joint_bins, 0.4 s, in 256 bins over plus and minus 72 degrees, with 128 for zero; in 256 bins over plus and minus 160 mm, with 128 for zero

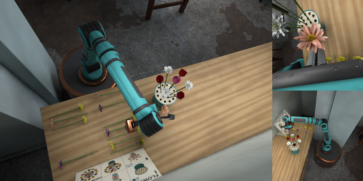R joints -1 13 78 32 104 107, 727 124 1061, -26 51 -82, 92 -11 -36, 4. Base. Camera 832 -184 1968, -26 28 -92, 51 85 11

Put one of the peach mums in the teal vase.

123 136 122 169 124 133 14 128 128 128
